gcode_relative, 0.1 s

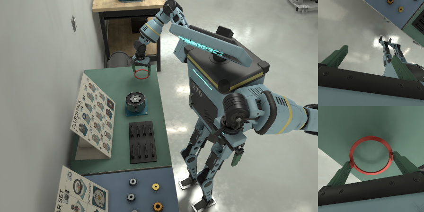R 195 -588 58, 0 0 -100, 69 -72 0, 104. L 275 408 446, 0 0 -100, 0 -100 0, 110. Base. Camera 704 799 1217, -29 -64 -71, -90 43 -1

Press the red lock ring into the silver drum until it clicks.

T1 G91 G1 X10.0 Y15.7 Z8.5 A-0.1 B0.0 C-4.3 S93.0
